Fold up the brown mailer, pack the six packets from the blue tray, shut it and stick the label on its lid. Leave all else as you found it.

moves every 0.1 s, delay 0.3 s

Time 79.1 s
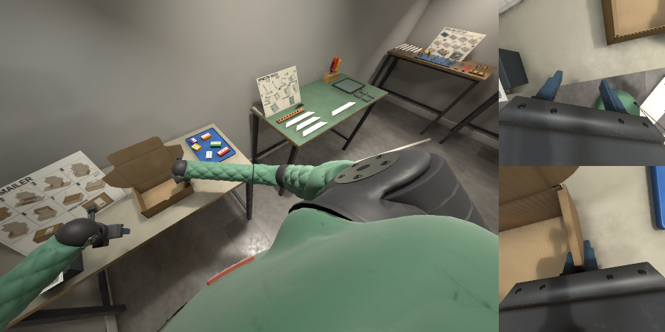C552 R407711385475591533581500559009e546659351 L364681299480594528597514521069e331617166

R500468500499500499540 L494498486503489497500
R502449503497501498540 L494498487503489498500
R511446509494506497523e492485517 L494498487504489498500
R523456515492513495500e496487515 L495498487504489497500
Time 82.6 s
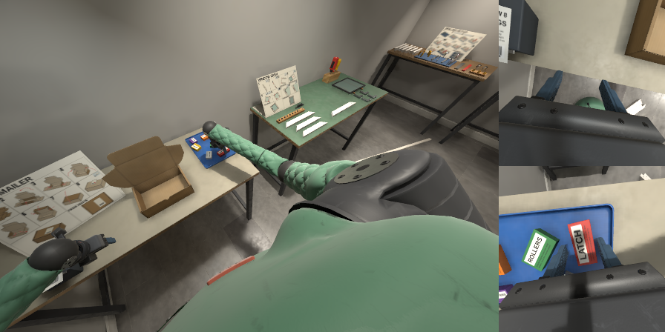C552 R458708440519597517569500428055e549656353 L356680286478593530581500559069e333610150

hold
hold
hold
R501499500500500500475
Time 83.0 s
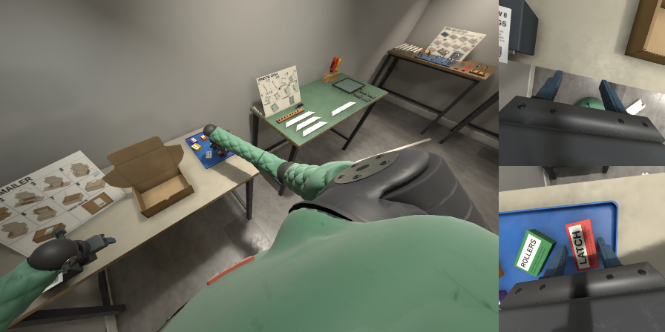C552 R458712440518597518569500428055e548657352 L356680286478593530581500559069e333610149

hold
hold
hold
hold
hold
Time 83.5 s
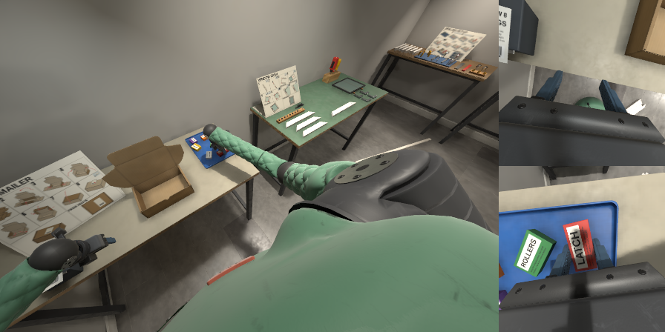C552 R458712440519597518569500428040e548657352 L356680286478593530581500559069e333610149

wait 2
R501484499
R500470496500498500500e500493508
R493464481500492500500e503494506
R485465464500486500500e504499501
R477470453500482500500e501502497
R474475450500480500500e497502497
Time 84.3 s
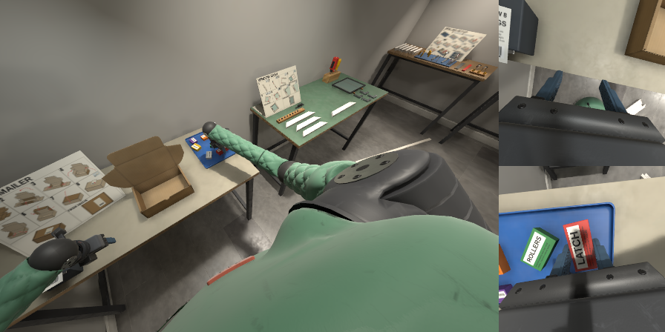C552 R457706439518597518570500429039e550656353 L356680286478593530581500559069e333610149

R471479449500479500500e492502498
R468481450499480500500e487502499
R465482451499480500500e481501500
R462482452500479500500e476500500
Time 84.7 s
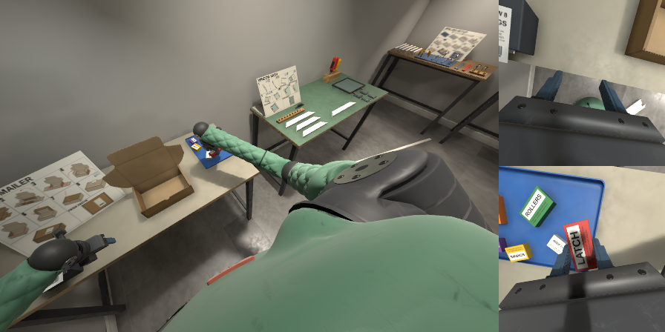C552 R447693421513596523586501449039e553657353 L356680286478593530581500559069e333610149

R460485456500480500500e472500500
R457487456499480500500e466499500
R453490457499480500500e462498500
R452493460500481500500e461497499
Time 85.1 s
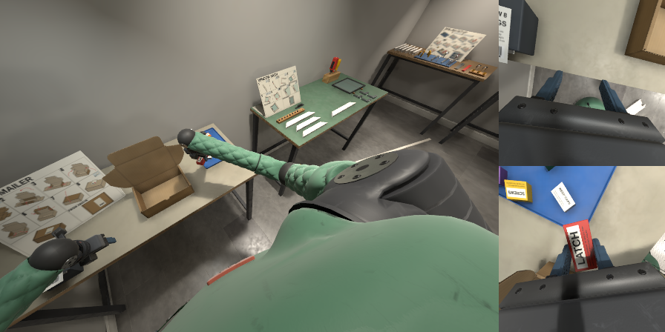C552 R432686400506596526597500477039e548658352 L356680286478593530581500559069e333610150

R451496462500481500500e458496498
R450498464500480501500e458495497
R448501465499480501500e456494495
R449503467500480501500e455493494
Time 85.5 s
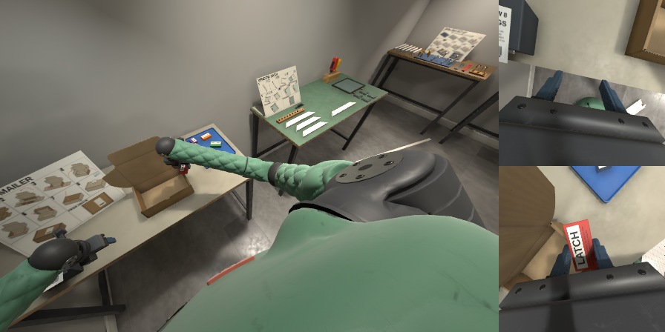C552 R411682383499596526600499506039e534657352 L357680286478593530581500559069e333610150

R448506467500480501500e455492493
R449511469500481501500
R458525478500484500500
R469540488500488500500
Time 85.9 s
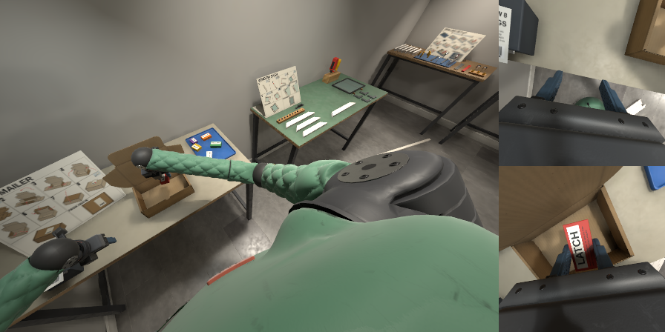C552 R389683368491597524593500536039e518655351 L357680286478593530581500559069e333610150

R482547499500494501500
R492546505
R498538507e492503492
R500527507
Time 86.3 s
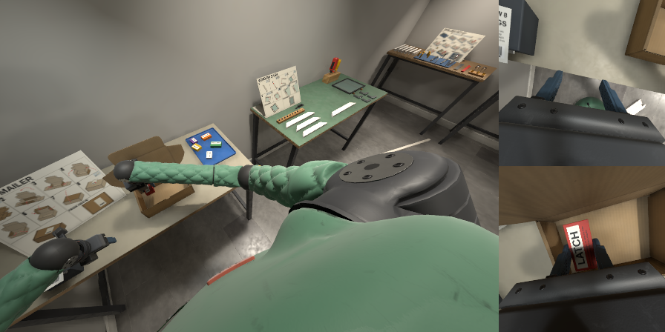C552 R370694359486597522582499557039e504653346 L357681286478593530581500559069e334611151

R500513505
hold
hold
hold
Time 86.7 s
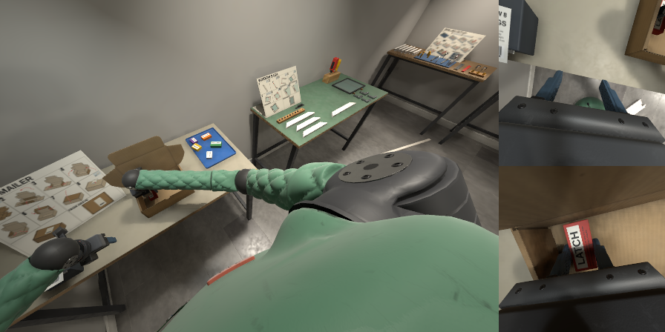C552 R366711361485597522581500558039e501655343 L357680286478593530581500559069e334610150

hold
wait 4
R501498500500500500521
hold
hold
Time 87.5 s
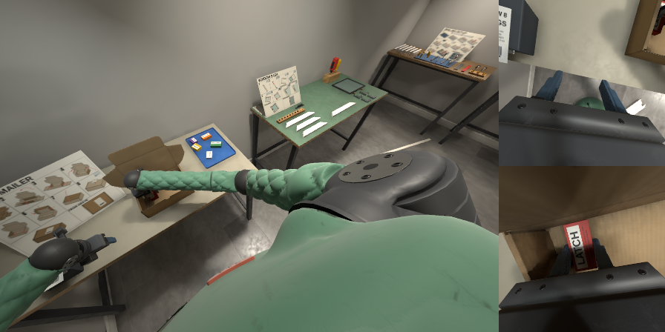C552 R366712361485596522581500558039e501655343 L357680286478593530581500559069e334610150

hold
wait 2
R502497500
R502495500
R503481497
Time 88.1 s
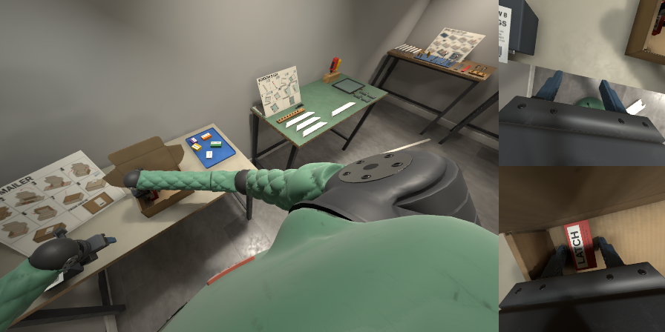C552 R366712361485597522581500558060e501655343 L357680286478593530581500559069e334610150

R506457493
R513445494500499500500e504491514
R523446500499497500500e512490519
R535461512499494500500e525492522
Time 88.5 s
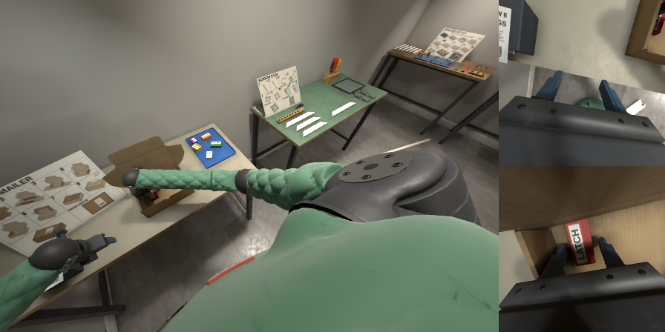C552 R367706360485596522581500558060e502655343 L357680286478593530581500559069e334610150

R545484526500492500500e538494522
R551499534500491500500e546495522
R553502537500490500500e549493522
R552502536500490499500
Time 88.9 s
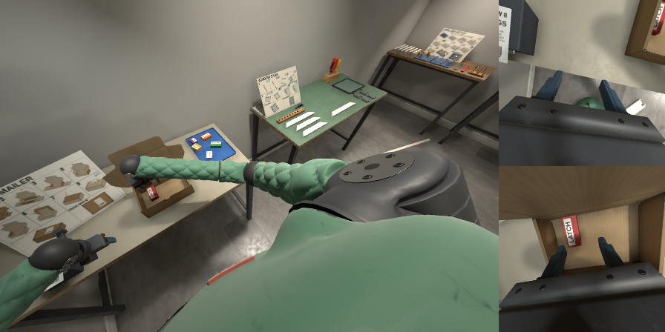C552 R378687363483596520578500563060e510652351 L357680286478593530581500559069e334610151

R550501537500489499500
R548502540500489500500
R544502543499488500500
R541503547499487500500
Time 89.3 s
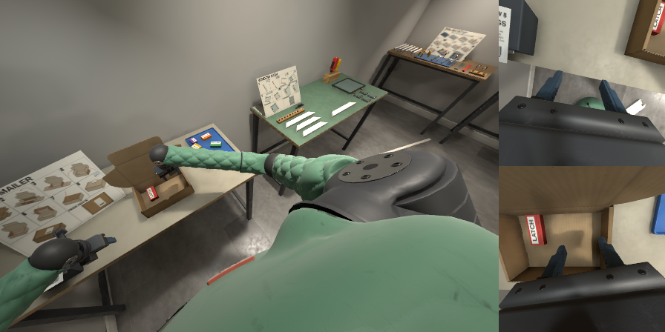C552 R399688378481597518567500574060e533650360 L357680286478593530581500559069e333610150

R537504549500487500500e529480516
R533506551500487500500e523480515
R531506555500486500500
R528507555500485500500
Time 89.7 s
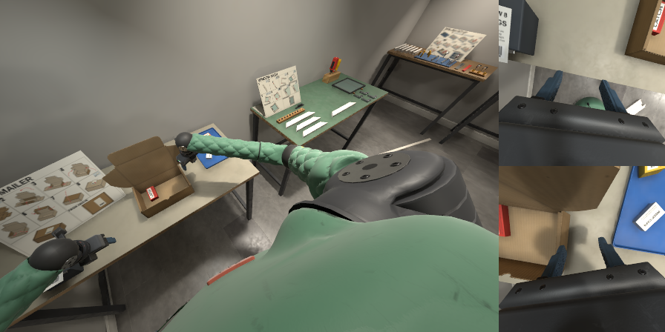C552 R418690397478597513552500585060e553643367 L356680286478593530581500559069e333610150

R526508555500485500500
R523509554500485501500
R523509557501485501500
R521509554501485500500
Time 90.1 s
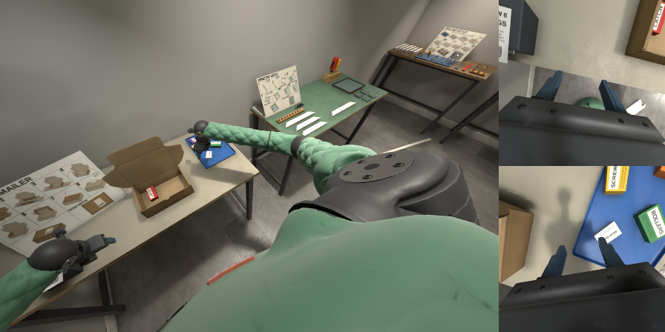C552 R430693420476597508532500595060e563635372 L356680286478593530581500559069e333610149

R518508549501487500500
R515507541500489500500
R512505530500492500500
R508502518501495500500
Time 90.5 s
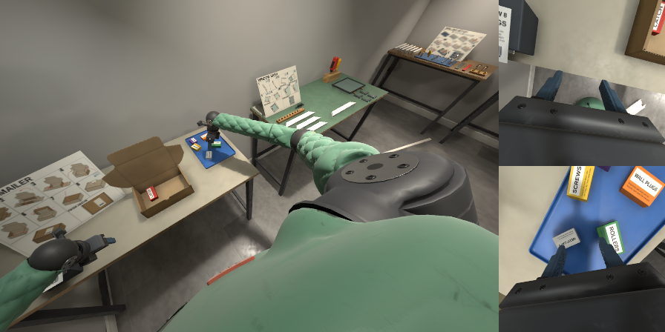C552 R439698444474597502510500599060e562629376 L356680286478593530581500559069e333610149

R504500507
hold
hold
R500499499500500500500
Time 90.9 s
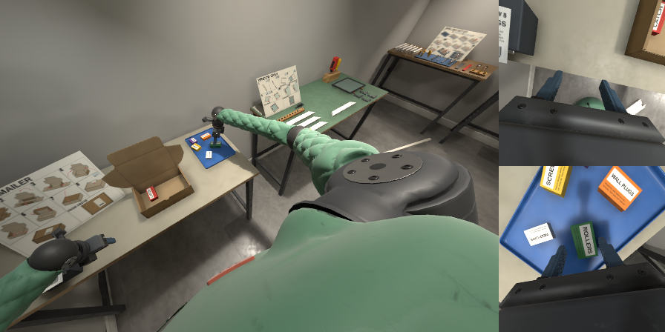C552 R444701455474597500499500600060e558627378 L356680285478593530581500559069e333610149

R500499499
R499505499
R498515500
R498522500
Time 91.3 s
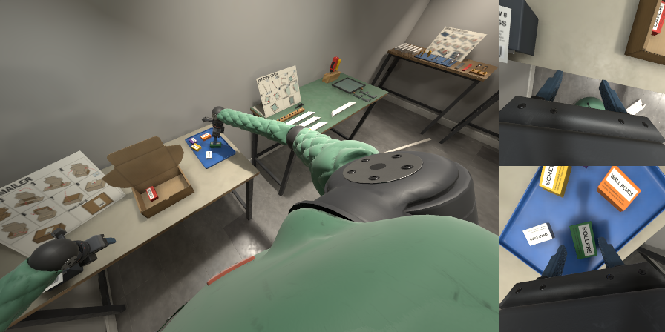C552 R444701455474597500499500600060e557627378 L356680286478593530581500559069e333610149

R500523500
R501518499
R501508499
hold
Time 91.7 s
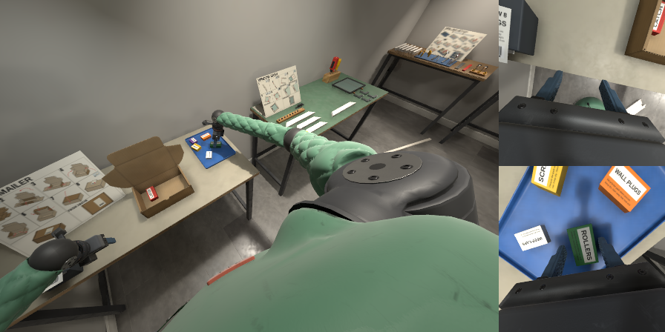C552 R443708456474597500499500600060e554629377 L356680286478593530581500559069e333610149

hold
hold
hold
R501499499
hold
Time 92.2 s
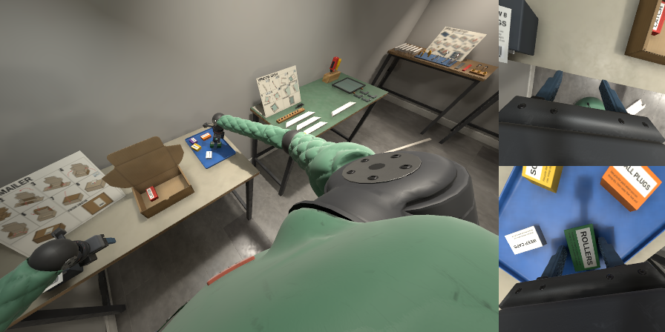C552 R443712455474597500499500600060e553630376 L356680285478593530581500559069e333610149

hold
hold
R501499499500500500474
hold
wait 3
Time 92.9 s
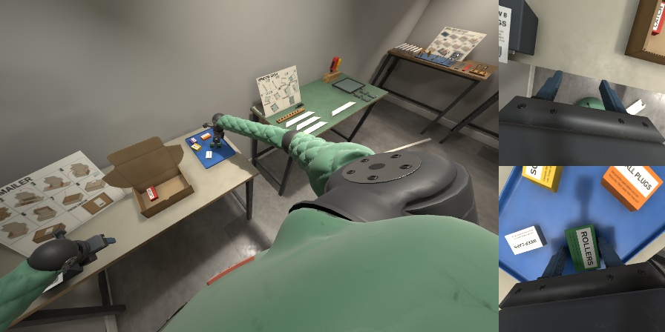C552 R443712455474597500499500600048e553631376 L356680285478593530581500559069e333610149

hold
R502483499e496493505
R501469495500501500500e504489507
R497466476500507500500
R492472454500513500500
R490477443500516500500
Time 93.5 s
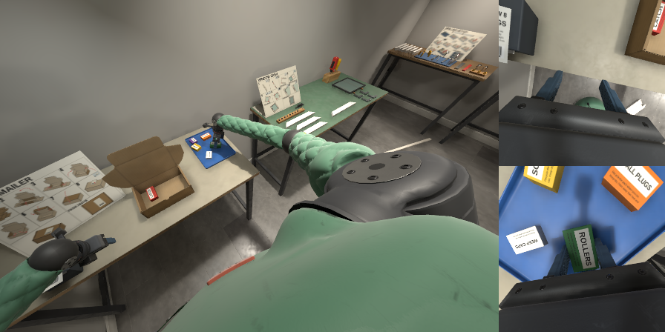C552 R443710455474597500499500600045e554629376 L356680285478593530581500559069e333610149

R488481441500517501500
R485483438499517501500
R484484441499515500500
R481484442499515500500
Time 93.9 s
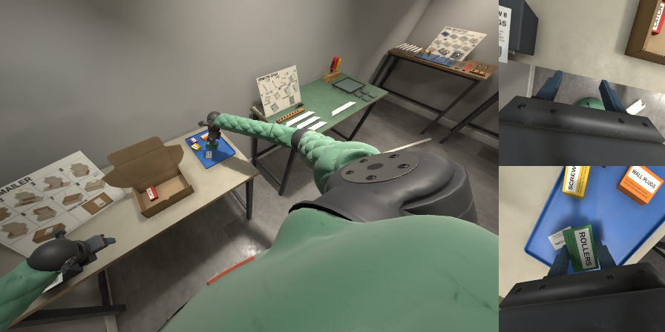C552 R439697439475597505516499599045e564629375 L356680285478593530581500559069e333610149

R478484441500515500500
R475484441500515500500
R472485445500514500500e469516491
R467488447499514500500e460517490
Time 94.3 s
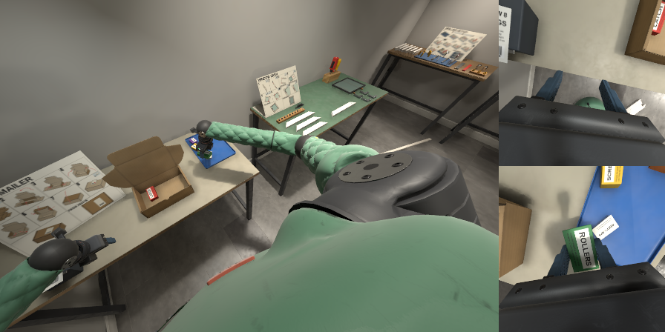C552 R432691414476597510539500592045e566635371 L356680286478593530581500559069e333610149

R462490450499514500500e453518487
R457493454500514500500
R453496460500514500500
R449501466500513500500
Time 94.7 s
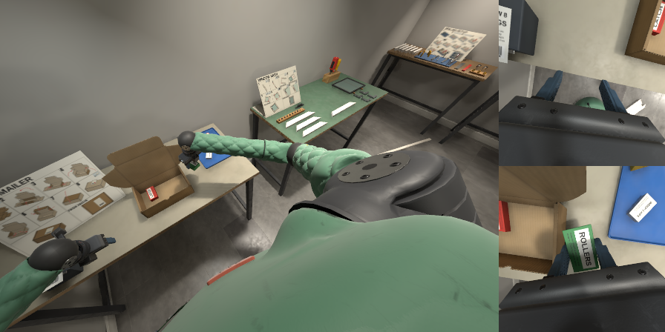C552 R419685390479597515559500581045e555642367 L356680286478593530581500559069e333610150

R447506472500512500500
R453521483501510501500
R463536493501507501500e459506481
R478546502e474505485
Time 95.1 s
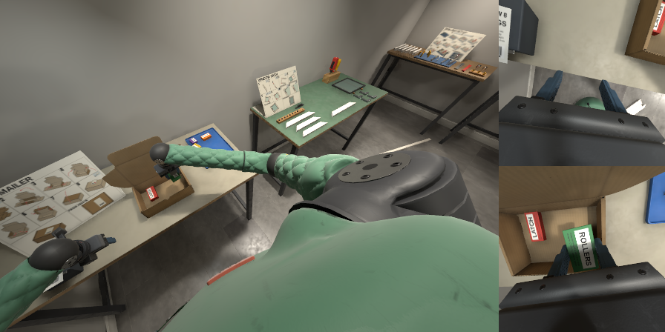C552 R398684372483597519574500567045e532650359 L357680286478593530581500559069e333610150

R490546508e485505488
R497539509e490505491
R499527507e490503493
R500513505e492500496
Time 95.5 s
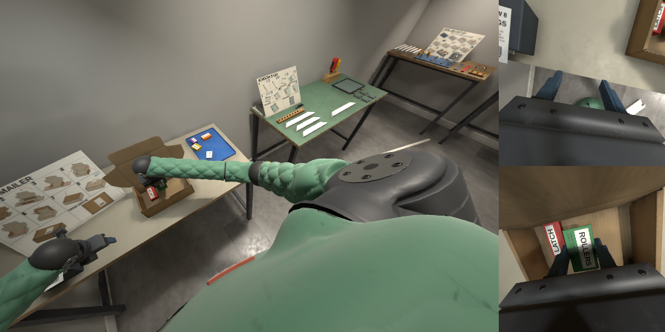C552 R381699368486597521581499558045e516653352 L357680286478593530581500559069e334610151

R501503502
hold
hold
R502498500
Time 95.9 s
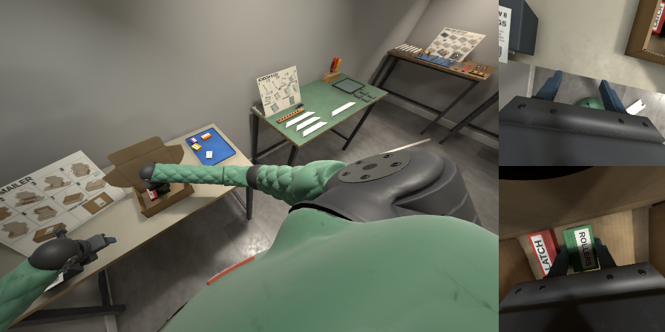C552 R379712371485597521581500558045e514655348 L357680286478593530581500559069e334610150

hold
hold
R502498501
hold
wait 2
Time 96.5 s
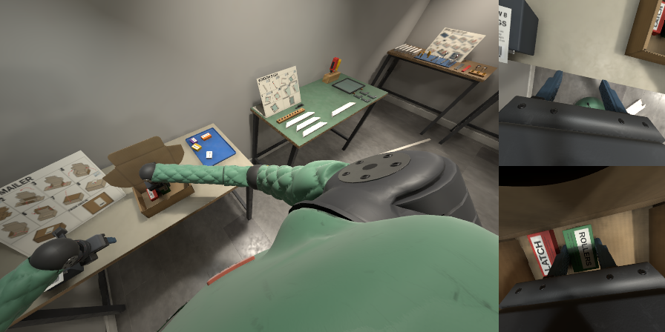C552 R379712371485597521581500558045e514655349 L357680286478593530581500559069e334610150

R501498499500500500514
hold
hold
hold
R502497500
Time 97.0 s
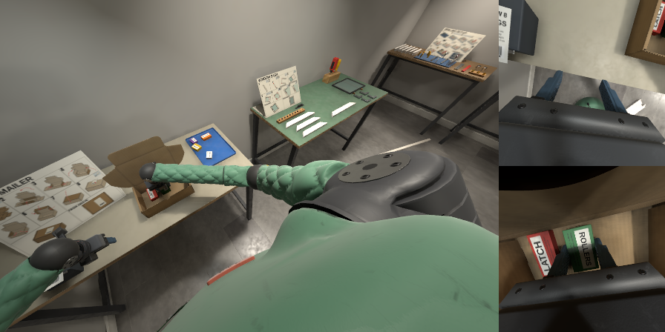C552 R379712371485597521581500558046e514655349 L357680286478593530581500559069e334610150

R502495500
R503481497
R507457491
R516442492500502500500e505491513
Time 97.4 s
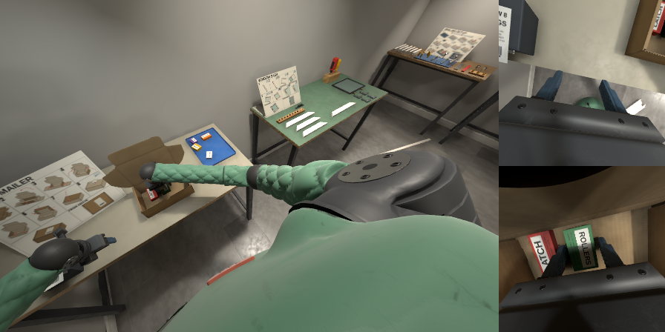C552 R379711371485597521581500558059e514655349 L357680286478593530581500559069e334610150

R526443499500506500500e512491515
R538456511500510500500
R549472524499514500500
R555486534499517499500
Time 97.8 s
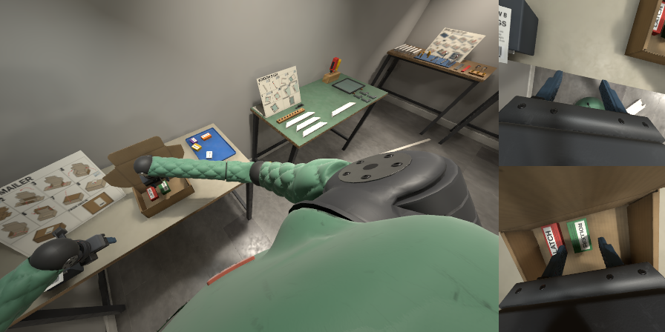C552 R384693369485596522582500557059e517653352 L357680286478593530581500559069e334610150

R556492538500518499500e537498509
R555494540500518500500
R552496542500518500500
R550499546500519499500
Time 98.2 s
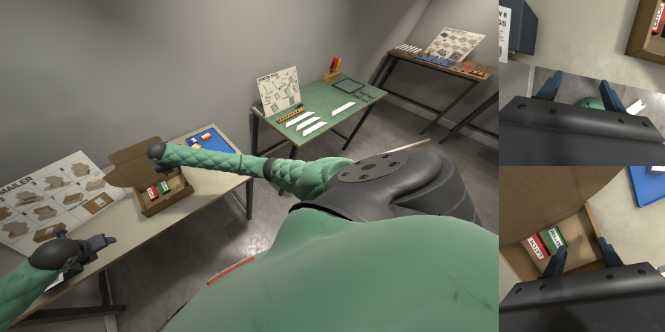C552 R404683380490597524593500537059e531653356 L357680286478593530581500559069e333610150

R544501548500519499500e521494506
R539505551500520500500e514494506
R533509556500522500500e505495505
R526513558500523500500
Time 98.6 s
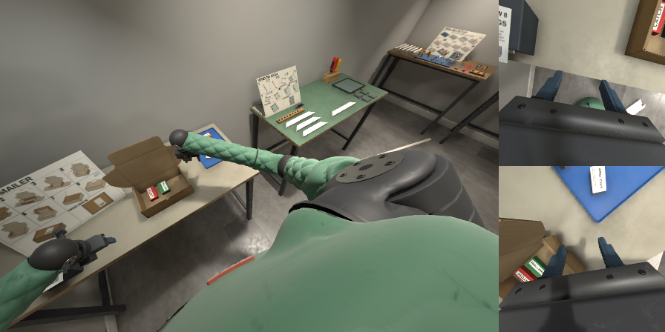C552 R425682398497597526599500511059e547652358 L356680286478593530581500559069e333610150

R517515560501524500500
R509518561501526500500
R501520560501529500500
R496520555501528500500e448487509
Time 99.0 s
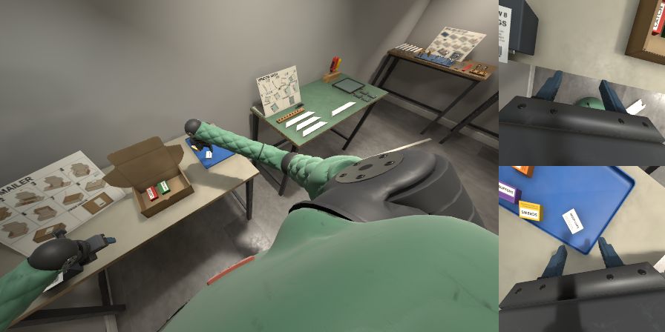C552 R438687422505597524598500478059e552650360 L356680286478593530581500559069e333610150

R493518550501526500500e444481510
R493513541501522500500e447480509
R494510530501518500500
R497505517501511500500
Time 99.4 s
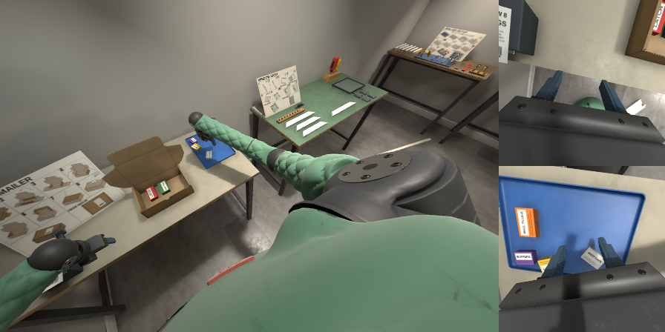C552 R439696448516597520580500440059e537647363 L356680286478593530581500559069e333610149

R499500507
hold
R501498499501500500500
hold
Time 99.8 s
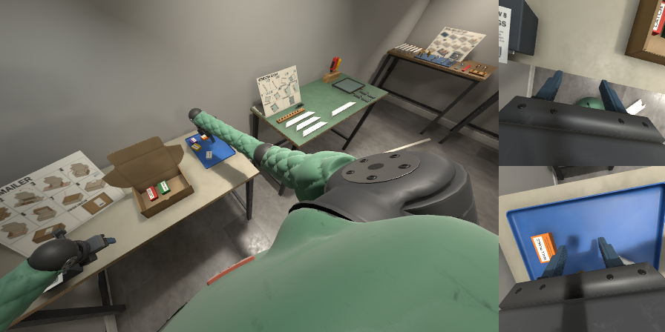C552 R437701459520597516564499423059e522641365 L357680285478593530581500559069e334610149

hold
hold
R501499500
R501499500
